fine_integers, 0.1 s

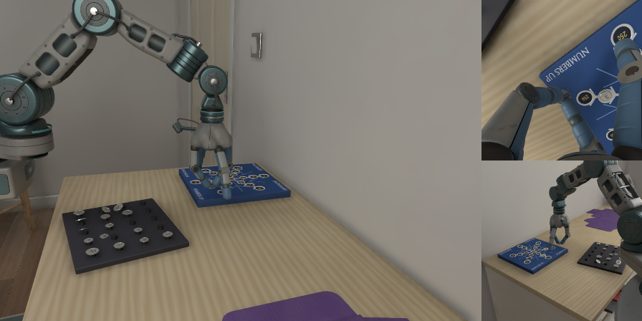R 613 -214 65, -1 0 -100, 100 9 -1, 4, tips 0 -10 157, 97 0 156, 0 13 158, -97 0 156. Base. Camera 321 -1077 403, 38 88 -29, 92 -39 3
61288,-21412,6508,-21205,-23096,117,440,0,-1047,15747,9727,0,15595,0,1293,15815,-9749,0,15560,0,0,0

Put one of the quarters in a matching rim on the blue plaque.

64203,-20104,5971,-21242,-23144,69,0,0,-249,15331,9768,0,15590,0,-23,15095,-9728,0,15567,14,0,1
